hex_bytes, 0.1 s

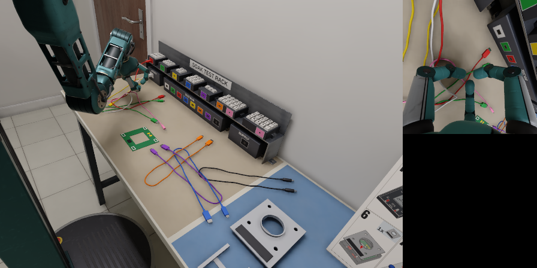R -217 488 955, 40 88 27, 84 -23 -50, 17, tips 0 -17 136, 14 8 136, -15 8 136. Base. Camera 554, 6 60 80, 100 -9 0

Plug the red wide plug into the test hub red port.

7FB85987B7717A4915E34800800800800800800800800800800800800
